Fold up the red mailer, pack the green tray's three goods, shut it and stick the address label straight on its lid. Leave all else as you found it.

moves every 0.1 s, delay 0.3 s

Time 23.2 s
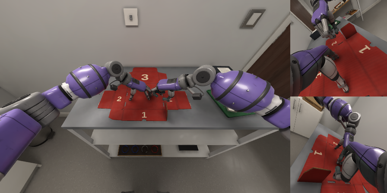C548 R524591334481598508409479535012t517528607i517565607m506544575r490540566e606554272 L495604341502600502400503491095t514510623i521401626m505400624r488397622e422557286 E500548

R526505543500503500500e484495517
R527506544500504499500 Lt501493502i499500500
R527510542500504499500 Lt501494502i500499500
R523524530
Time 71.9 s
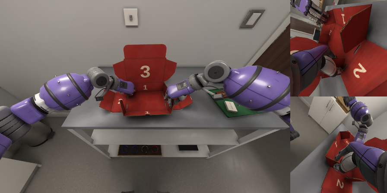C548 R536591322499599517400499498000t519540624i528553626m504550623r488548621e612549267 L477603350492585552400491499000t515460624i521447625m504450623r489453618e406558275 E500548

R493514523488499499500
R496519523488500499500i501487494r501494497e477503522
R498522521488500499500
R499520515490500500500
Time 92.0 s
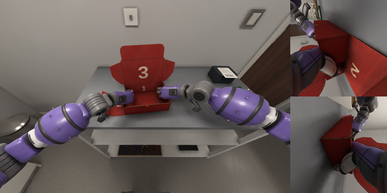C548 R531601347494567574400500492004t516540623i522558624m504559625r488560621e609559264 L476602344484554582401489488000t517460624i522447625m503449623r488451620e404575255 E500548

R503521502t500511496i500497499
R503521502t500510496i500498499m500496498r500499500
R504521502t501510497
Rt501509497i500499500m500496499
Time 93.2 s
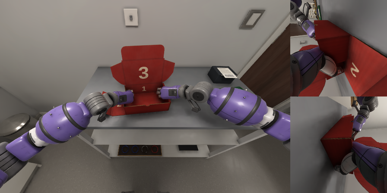C548 R531602348494568573400499493006t515538623i521559624m504559625r488560622e609559265 L476602345484555582401489488000t517460624i522447625m503449624r488451620e404575256 E500548

R501516501505495495500t503523490i499490496m500492496r500496499 L498511498506499500500t503467483i497519491m501506497
R500513500506495492500t504526488i499489496m501491496 L498508495504498499500t502468484i497518491
R499510500506495491500i499488496m501491496 L498504494502498499500
R499508499505496492500r500497499 L498501494501498500500t501480492i498511495m501504498r500501500
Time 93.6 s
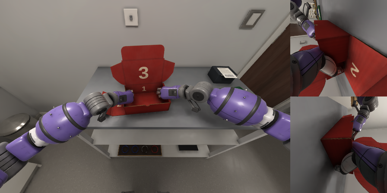C548 R531602348495568573400501492005t515539623i521559624m504559625r488560621e608559266 L475602344483556581401488487000t517460624i522447625m503449624r488451620e404575256 E500548

R500507500505497495500r500497499 Lt500496499i498502499m500501500r500501500
Lt500500499i499499500m500499500r500499500
Lt500501499i500498500m499498500r500498500
L499502500501501500500t500501499i500498500m500498500r500497500
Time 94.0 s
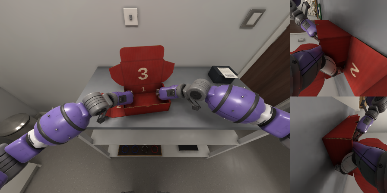C548 R530602347500567575402514488004t515539623i520559624m504558625r488558621e607558267 L475602341480559578402489484000t517460624i522447625m504449624r488450620e404576254 E500548

Lt500501500i500497500m500497500r500497500
L500502500t499507500i500493500m500492500r500491500
Lt499513500i500489500m500488501r500491500
Lt498514500m500489501r500490501
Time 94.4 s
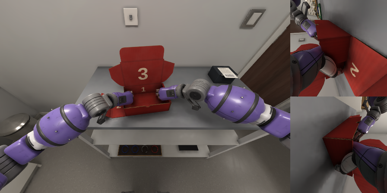C548 R530602347500566575402514487004t516539623i520559624m504558625r487557621e607558267 L474602341481558579402489484002t517463624i522445625m504446624r488448620e404576254 E500548

L500502500501500500500t498511500r500491501
Li499498500
Rt502526487
L501498500498500499500t500503500i500497500m500498500r500497500
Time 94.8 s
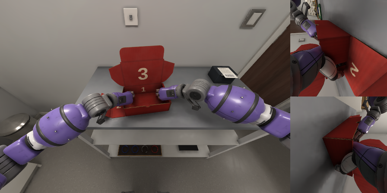C548 R530602347500566575402514487004t516539623i520559624m504558625r487557621e607558267 L474602341481558579402489484024t516474624i522435625m504435625r488439620e404576254 E500548

L500487498493499498500t500502500i500498500
L500475495489499497500t500500501
L501469489489500495500t501496500
L499467486489500494500t501497500i500498500m500497500r500498500
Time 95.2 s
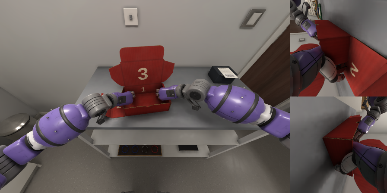C548 R530602347500566575402514487004t516539623i520559624m504558625r487557621e607558267 L474601341481561577402490484033t514480624i521432625m504432625r488431621e403575255 E500548

L495467485488499494500
L490470488486498495500i500498500
L484476492484497496500
L479482495483497496500
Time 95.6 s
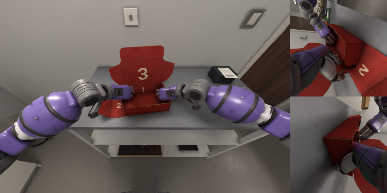C548 R530602347500566575402514487004t516540623i520559624m504558625r487557621e607558267 L474588335486574566401495485033t515478624i521430625m504430625r487430621e400567259 E500548

L476487496482497496500
L470492498482497496500
L464502499485498496500
L459512499487499496500
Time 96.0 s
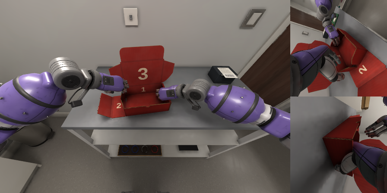C548 R530602347500566575402514487004t516539623i520559624m504558625r487557621e607558267 L467579331489588547402497482034t515478624i521429625m504428625r487429621e396559261 E500548

L462523499490499496500
L473530501494499497500
L486535502498500498500
L499535502t500496500i500504500m500504500r500504500
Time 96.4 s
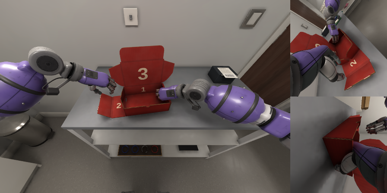C548 R530602347500566575402514487004t516539623i520559624m504558625r487557621e607558267 L451581329494596527402499480034t515478624i521429625m504428625r487429621e390555255 E500548

L511528502500500501500i500505500
Rt501525488i500487495 L518521502499500502500t500496500i500505500m500504500r500504500
L520515501499500503500t500496500i500505500m500504500r500504500
L518510500500500504500t500501500m500504500r500504500
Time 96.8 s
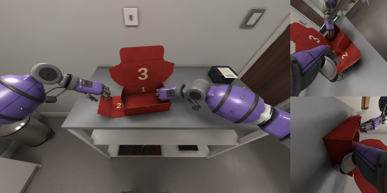C548 R530602347500566575402514487004t516539623i520559624m504558625r487557621e608558267 L447595329496597523402501479031t515476624i521431625m504430625r487431621e391560252 E500548

L511505500t500495499i500502499m501500500r500504500
Lt501486496i500506498m501502499
Lt502475492i499512496m501504498
Lt502481494i500509497m500504498
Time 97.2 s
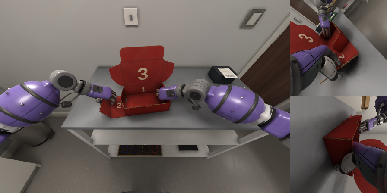C548 R530602347500566575402514487004t516539623i521559624m504558625r487557621e607558267 L454601329492597523402497479023t515474624i521436625m504435625r488436621e395563255 E500548

Lt502485494i500508497m500504498
Lt502488495i500507497
Lt502486494i499510496m500504499r500501500
Lt502485494i499512496m500505500r500505500
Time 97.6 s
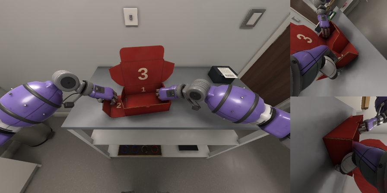C548 R530602347500566575402514487004t516539623i521559624m504558625r487557621e608558267 L454601329492597523402497479003t516459620i521444623m504438623r488437621e395563255 E500548

Li499513496m500505500r500506500
L500501501t502484493i500514495m500505499
Lt502483493i500515494m500505499r500504500
Lt503482492i500516494m500505499
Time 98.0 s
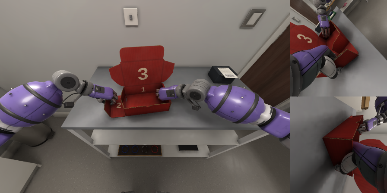C548 R530602347500566575402514487004t516539623i521559624m504558625r487557621e607558267 L455601329492597523402497479000t516457620i520444623m504442623r487440621e395563255 E500548

Lt502481492r501504499
Lt502480491i498516493m500506498r501504498
L499500500
L499500499t502478490i497517493m500507498r500503499
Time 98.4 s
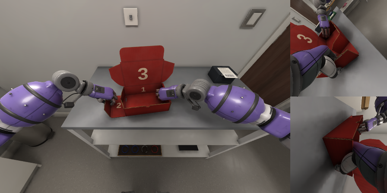C548 R530602347500566575402514487004t516539623i521559624m504558625r487557621e607558267 L455601329492597523402497480000t516458621i522445624m504444623r487443622e395563255 E500548

hold
R501508500502500500500
hold
L500501501499499500500
